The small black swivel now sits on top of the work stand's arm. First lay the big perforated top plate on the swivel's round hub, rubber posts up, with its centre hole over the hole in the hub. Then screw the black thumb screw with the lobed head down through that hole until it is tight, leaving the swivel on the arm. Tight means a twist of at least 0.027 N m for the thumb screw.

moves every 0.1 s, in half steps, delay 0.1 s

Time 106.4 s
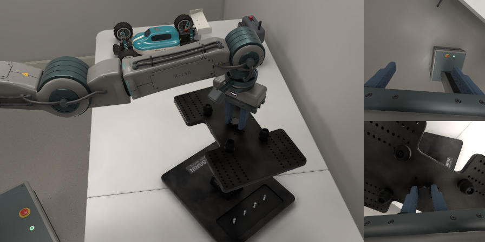C547 R531666397501600500426501567025e441623383 L328633552500600500558500419110e258524532

R496496498502650499500
R496496498502650499500
R497496499502650499500
R497496499503650498500
R497496499503650498500
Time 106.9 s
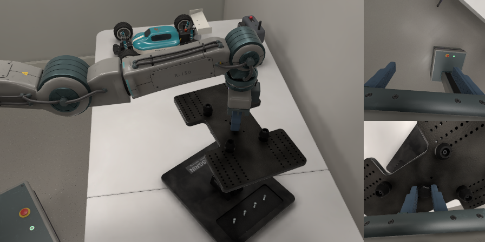C547 R531667397501600499520501598025e441622383 L328633552500600500558500419110e257524532

R496496498503650498500
R496496498502652499500
R496496498502652499500
R496496498502650499500
R496496498503650498500
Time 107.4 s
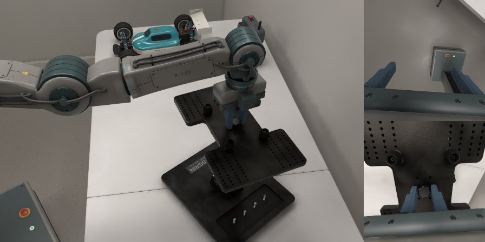C547 R531667397501600499595500531025e441622383 L328633552500600500558500419110e258524532

R496496498503650498500
R496496498502650499500
R495496499502650499500
R495496499502644499510
R496496500502606499500
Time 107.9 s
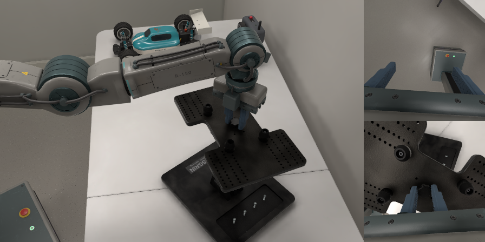C547 R531667397501600500575500434025e441622383 L328633552500600500558500419110e257524532

R496496500500562500500
R495496499500526500500
hold
hold
hold
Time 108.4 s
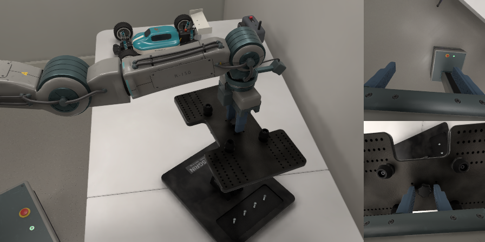C547 R531666397501600500536500407035e441622383 L328633552500600500558500419110e257524532

hold
hold
hold
R496496500500464500500
R496496500499426498500
R496496500499396498500
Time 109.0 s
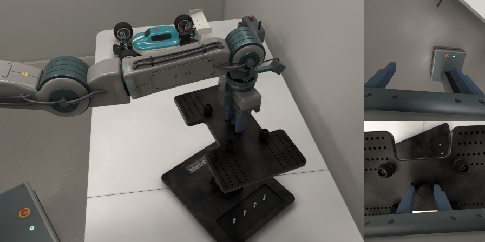C547 R531666397501600500544500410035e441622383 L328633552500600500558500419110e257524532

R496498500497384499500
R496498498498380501500
R497498499498380501500
R496496500500380500500
R496496500500380500500
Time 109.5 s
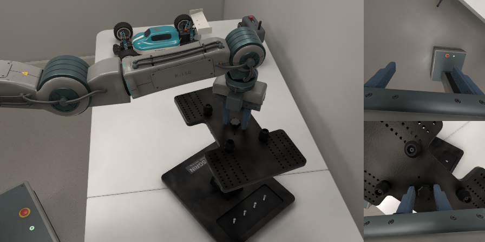C547 R531667397501600500595499469035e441622383 L328633552500600500558500419110e258524532

R495496499499380498500
R496496498497386499500
R496496498497416499500
hold
R496498500500482500500
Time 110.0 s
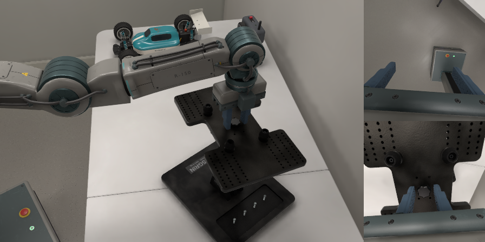C547 R531666397501600500591499541035e441623383 L328633552500600500558500419110e258524532

R496496500500494500497
hold
R495496499
hold
R495498499500502500497
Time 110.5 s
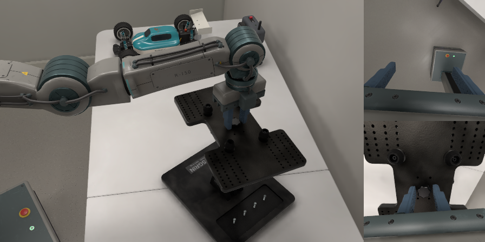C547 R531666397501600500589499546032e441622383 L328633552500600500558500419110e258524532

hold
R495498499500500500497
hold
R497496499502500499497
hold
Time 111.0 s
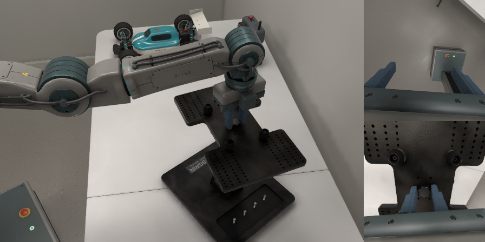C547 R531667397501600500589499546026e441623383 L328633552500600500558500419110e258524532

R497496499500508500500
R497496499500546500500
R497496499502592499500
R496496500502628499500
R495496499502636499500
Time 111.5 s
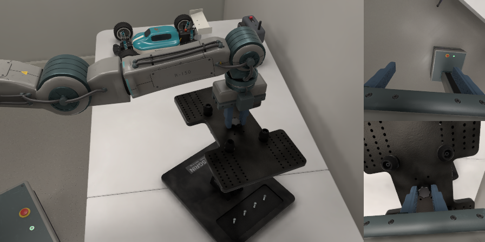C547 R531667397501600500598499518026e441622383 L328633552500600500558500419110e258524532

R495496499502602499500
R495496499502558499500
hold
hold
hold
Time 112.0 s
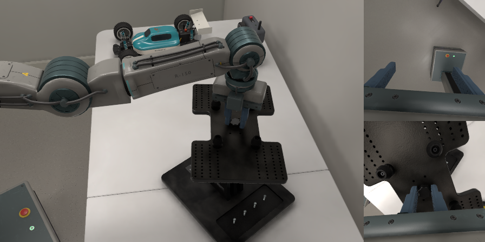C547 R531667397501600500594499465026e441623383 L328633552500600500558500419110e257524532

hold
R495496499500500500520
hold
hold
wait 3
R497496499
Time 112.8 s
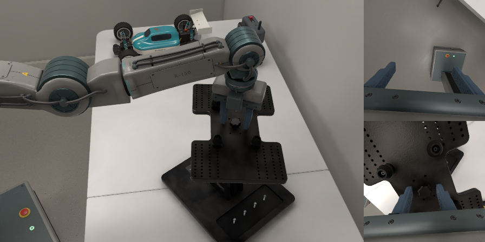C547 R531666397501600500593499464046e441622383 L328633552500600500558500419110e257524532

R497492499
R496484500
R496472500
R495450499501500497500
R495422499
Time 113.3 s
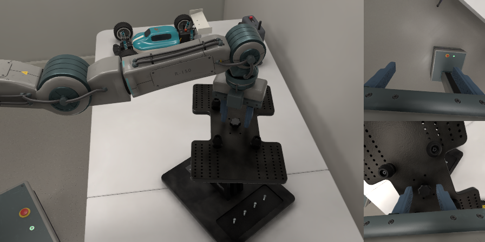C547 R531664397501600500593499465046e441622383 L328633552500600500558500419110e258524532

R496404498502500492500
R497396499502500487500
R497404499502500483500
R496418500503500482500
R497436499502500483500
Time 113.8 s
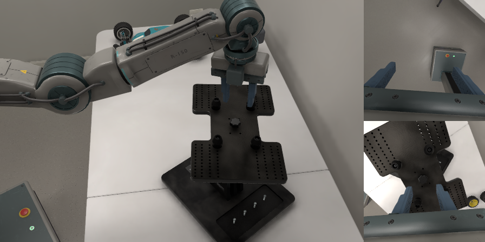C547 R531646397509600501593492464046e442620382 L328633552500600500558500419110e258524532

R496456498502500487500
R499470498
hold
hold
hold
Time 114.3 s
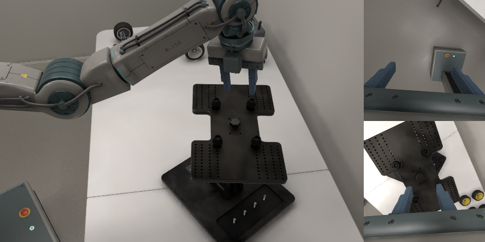C547 R531639397515599502592486464046e442622381 L328633552500600500558500419110e258524532

hold
hold
hold
hold
hold
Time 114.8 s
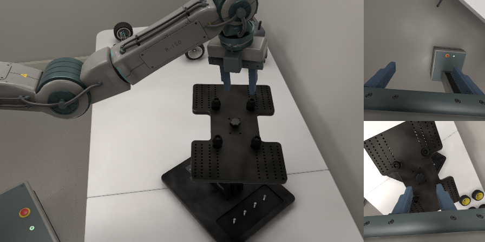C547 R531639397515599502592486464046e442622381 L328633552500600500558500419110e258524532

hold
hold
hold
hold
hold
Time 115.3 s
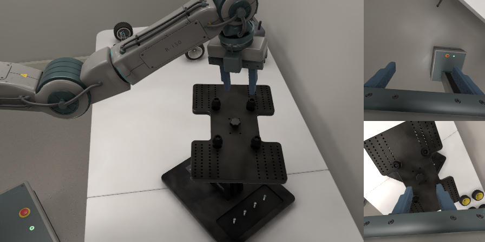C547 R531639397515599502592486464046e442622381 L328633552500600500558500419110e258524532

done
